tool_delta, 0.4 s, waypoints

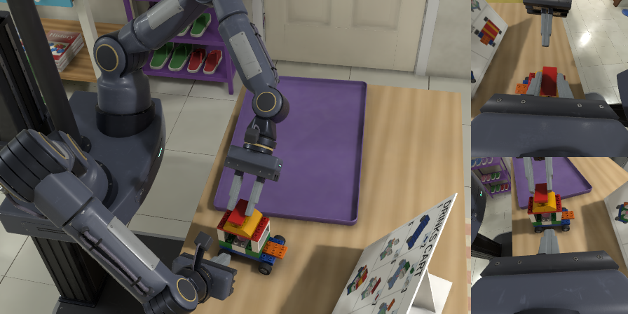R -91 973 688, 33 57 75, 91 0 -40, 0. L -55 950 803, -33 63 -70, -91 0 42, 31. Base. Camera 1093, -5 71 71, 100 7 0

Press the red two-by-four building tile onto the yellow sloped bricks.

R500500500 L496497503500500501469 B500500500
